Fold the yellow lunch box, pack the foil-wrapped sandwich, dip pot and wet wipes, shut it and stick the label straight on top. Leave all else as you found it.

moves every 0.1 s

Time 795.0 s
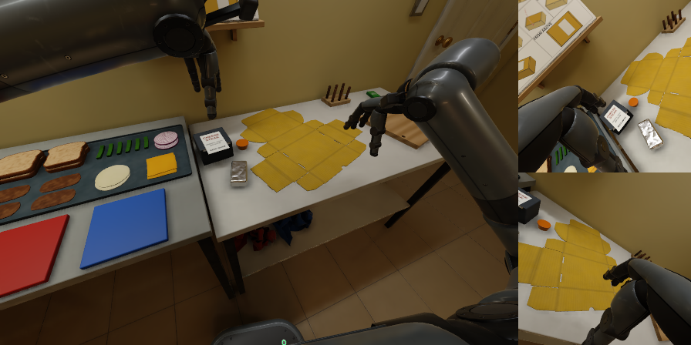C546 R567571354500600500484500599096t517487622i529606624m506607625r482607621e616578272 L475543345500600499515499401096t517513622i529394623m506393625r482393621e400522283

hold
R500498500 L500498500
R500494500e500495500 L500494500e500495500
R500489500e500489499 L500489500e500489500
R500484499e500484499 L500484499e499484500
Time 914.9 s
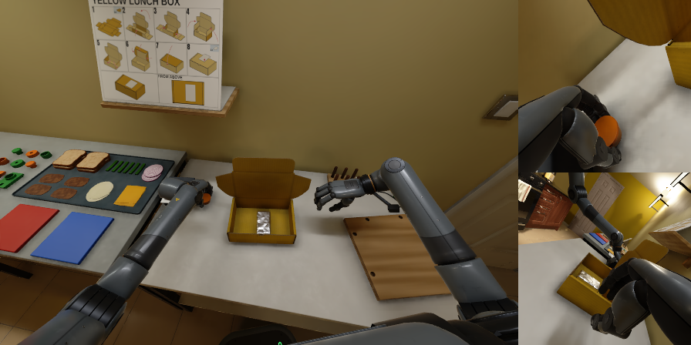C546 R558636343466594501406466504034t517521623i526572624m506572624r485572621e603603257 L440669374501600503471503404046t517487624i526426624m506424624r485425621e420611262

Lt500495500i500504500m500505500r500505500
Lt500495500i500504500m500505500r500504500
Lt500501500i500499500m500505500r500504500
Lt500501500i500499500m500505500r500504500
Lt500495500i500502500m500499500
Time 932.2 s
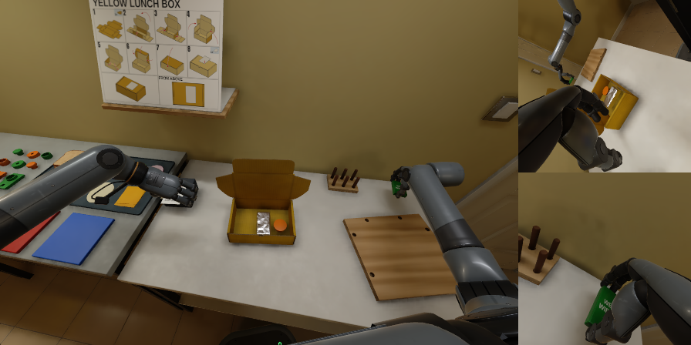C546 R636645372502600504531496595065t517504624i527586625m506586624r484586621e604601260 L436622339508594533403500523060t516492624i527415624m506415625r484415621e376568250

R443492467499496501500
R442493468499497500500
R442494471499497500500
R441495473499497501500
R441496476500496501500
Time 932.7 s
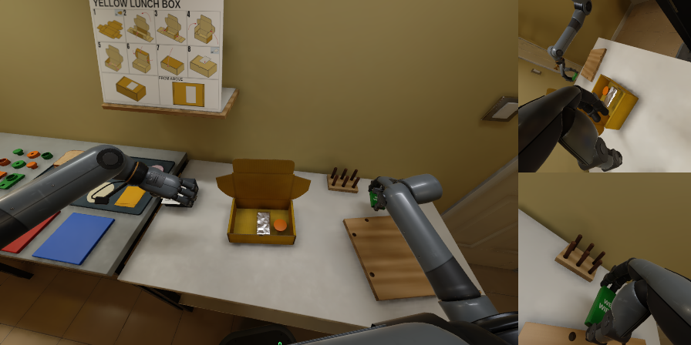C546 R605642355502600503525496597065t517504624i527586625m506586624r484586621e599608240 L436622339508594533403500523060t516492624i527415624m506415625r484415621e376568251

R441497478500496501500
R440497480499497501500
R439497483499497501500e487508493
R440498486499496501500
R439499489499496500500
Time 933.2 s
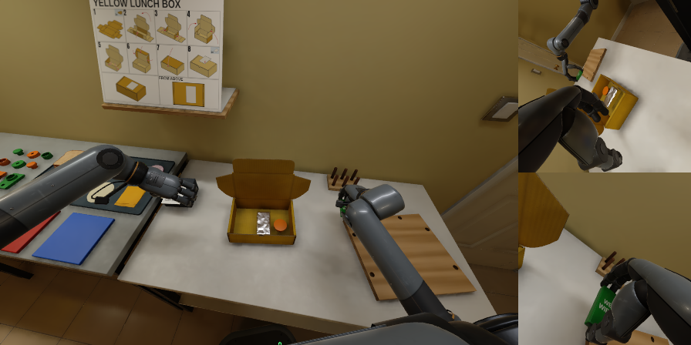C546 R572640345501600503518497598065t517504624i527586625m506586624r484586621e591613234 L436622339508594533403500523060t516492624i527415624m506415625r484415621e377568251

R437500492500496500500
R432500493500496501500
R425500493500497501500
R420500494500497500500e469513524
R418501495499496500500e465512528
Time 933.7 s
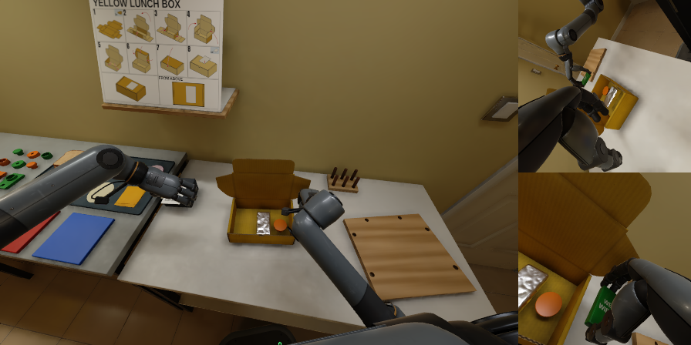C546 R533640341501600504513496599065t517504624i527586625m506586624r484586621e577620242 L436622339508594533403500523060t516492624i527415624m506415625r484415621e376568251

R418501496499496501500e460510528
R421500496500496501500e464505531
R429501496500496501500e477498538
R439502497500497501500e486493543
R452503498500497501500e489493536
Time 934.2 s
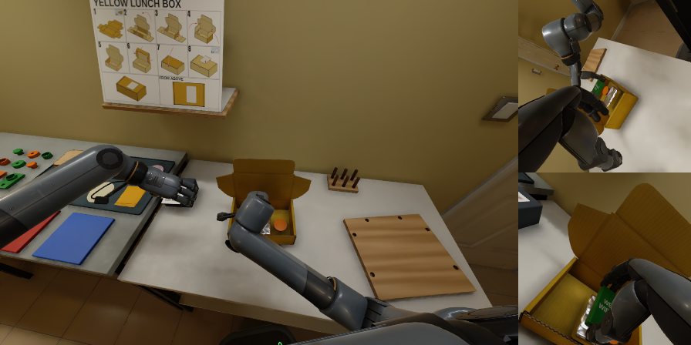C546 R492641338501600504506496600065t517504624i527586625m506586624r484586621e561621261 L436622339508594533403500523060t516492624i527415624m506415625r484415621e377568251

R466504500499496501500e493493528
R482513506e498494518
R494521513500499501500e501496509
R500516511
R501506505
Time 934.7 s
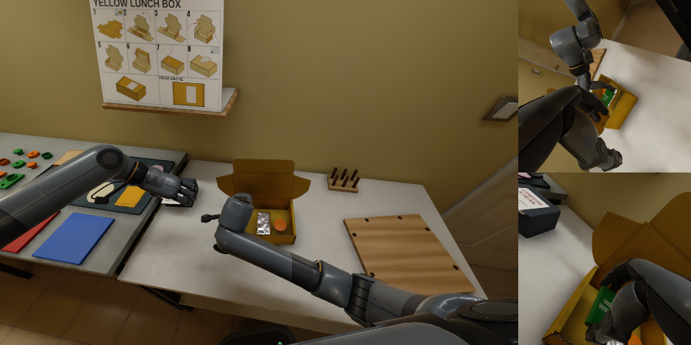C546 R482648342500600503503497600065t517504624i527586625m506586624r484586621e559619270 L436622339508594533403500523060t516492624i527415624m506415625r484415621e377568251

hold
hold
hold
hold
R501500500
R501499499
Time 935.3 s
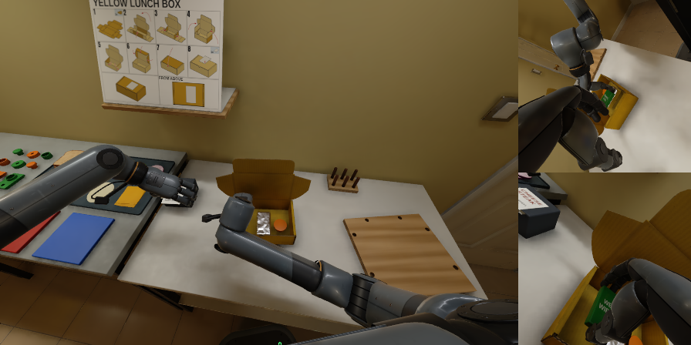C546 R483648342500600503503497600065t517504624i527586625m506586624r484586621e559619270 L436622339508594533403500523060t516492624i527415624m506415625r484415621e377568251

hold
hold
R500500500
hold
R502503503
R504508509
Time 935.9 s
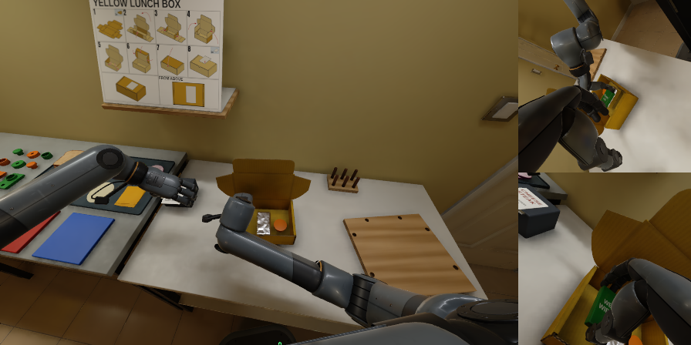C546 R483648342500600503502497600065t517504624i527586625m506586624r484586621e559619270 L436622339508594533403500523060t516492624i527415624m506415625r484415621e377568251

R505516510500501500500
R503525506
R501531501
R500533499
R500531499
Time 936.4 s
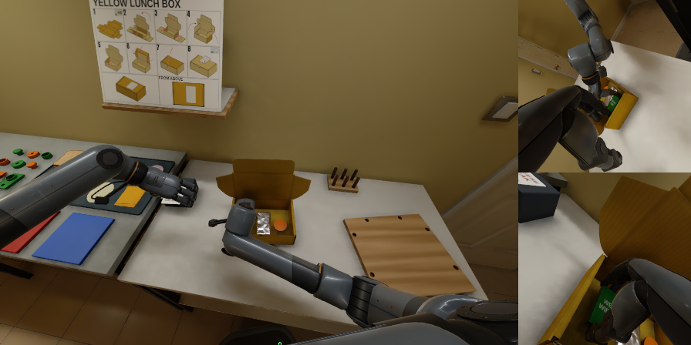C546 R484662345500600503503497600065t517504624i527586625m506586624r484586621e559619269 L436622339508594533403500523060t516492624i527415624m506415625r484415621e377568251

R500523499
R500514499
hold
hold
R500500500
hold
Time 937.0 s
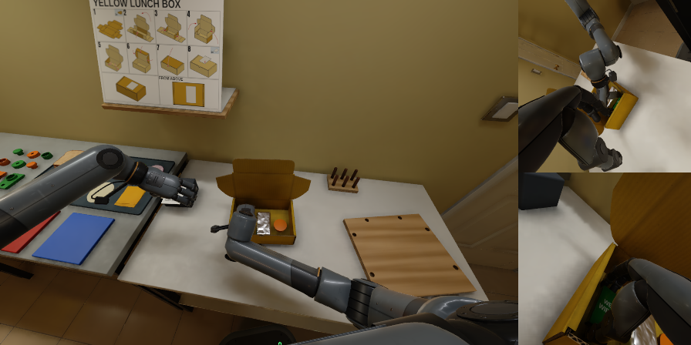C546 R484669345500600503504497600065t516504624i527586625m506586624r484586621e559620268 L436622339508594533403500523060t516492624i527415624m506415625r484415621e377568251

Rt500506500i500497500m500498500r500499500
Rt500501500i500499500m500499500r500499500
Rt500499500i500501500m500501500r500501500
Rt500499500i500502500m500502500r500502500
Rt500499500i500503500m500503500r500503500
Rt500498500i500503500m500503500r500503500
Rt500495500i501506500m500507500r499508500
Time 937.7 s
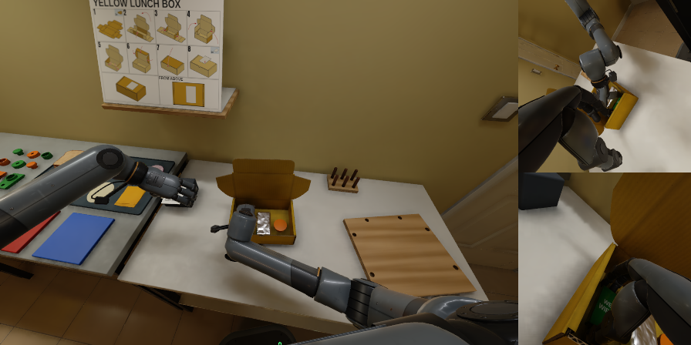C546 R484669345500600503504497600071t516501624i527589625m506589624r484588621e559620268 L436622339508594533403500523060t516492624i527415624m506415625r484415621e377568251

Rt500497500
hold
hold
R500496500i500501500e503499503
R500489500
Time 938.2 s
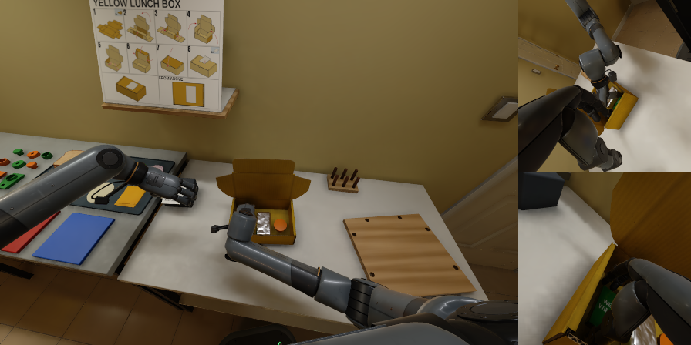C546 R484668345500600503504497600080t516498624i528594625m506595624r483595621e559620268 L436622339508594533403500523060t516492624i527415624m506415625r484415621e377568251

R500478500t501500500
R501466499
R500458495
R500452488e500499502
R500459486e500499502
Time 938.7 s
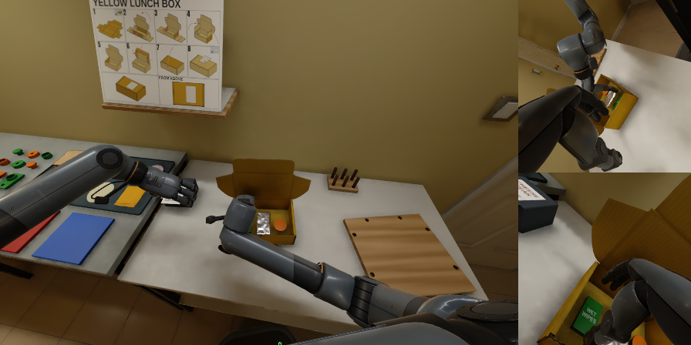C546 R484649342500600503503497600080t517498624i528595625m506595624r483595621e560619269 L436622339508594533403500523060t516492624i527415624m506415625r484415621e377568251

R500479492
hold
hold
hold
hold
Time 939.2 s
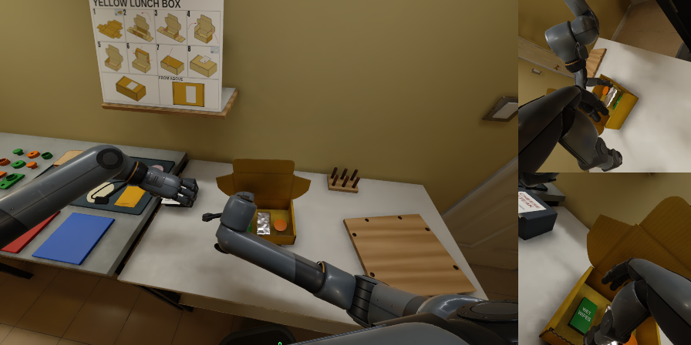C546 R484644340500600503503497600080t517498624i528595625m506595624r483595621e560619269 L436622339508594533403500523060t516492624i527415624m506415625r484415621e377568251

hold
Le503512498
Le507527496
Le511534496
Le515536497
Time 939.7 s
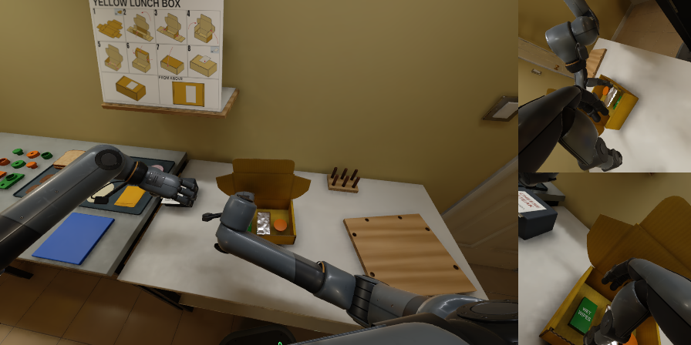C546 R484644340500600503503497600080t517498624i528595625m506595624r483595621e560619269 L436622339509594533403501523060t516492624i527415624m506415625r484415621e379578249

L501500500e518536498
Le522537499
Le525536501
Le528534502
L500500500e530532504
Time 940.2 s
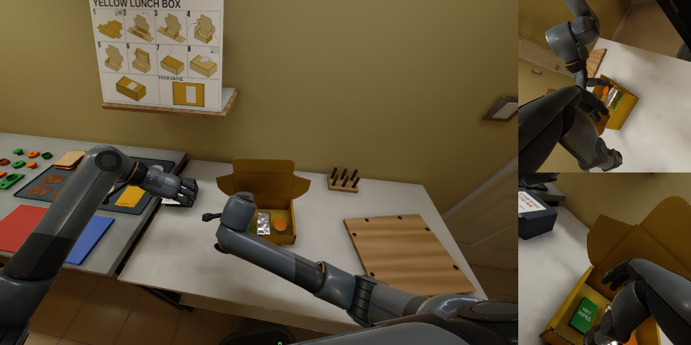C546 R484644340500600503503497600080t517498624i528595625m506595624r483595621e560619269 L436622339509594533403501523060t516492624i527415624m506415625r484415621e392597249

Le531528505
hold
Le507504501
hold
hold
